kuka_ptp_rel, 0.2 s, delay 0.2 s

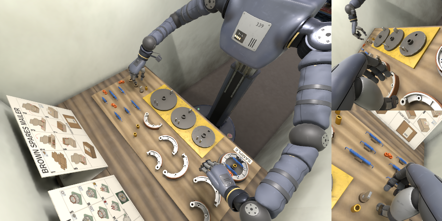R joints -7 51 -5 115 34 -60 25, 461 -363 94, 0 0 -100, 100 0 0, 16, tips 15 26 124, 15 68 126, 6 44 74, -10 40 66, -21 39 59. L joints 55 33 -42 45 99 -102 -113, 566 273 143, 2 -24 -97, 44 87 -21, 40, tips 15 -19 124, 21 -74 126, 4 -74 125, -12 -75 122, -27 -77 109. Torso joints 787. Base. Camera 806 240 800, -39 -40 -83, -75 66 3

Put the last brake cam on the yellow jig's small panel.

R: PTP_REL {A1 1.03, A2 -1.58, A3 -1.65, A4 -0.67, A5 -1.86, A6 -0.05, A7 0.25}
R: GRIP(15.6)
L: PTP_REL {A1 0.06, A2 -0.04, A3 -0.02, A4 -0.20, A5 -0.02, A6 -0.04, A7 -0.12}
L: GRIP(40.3)
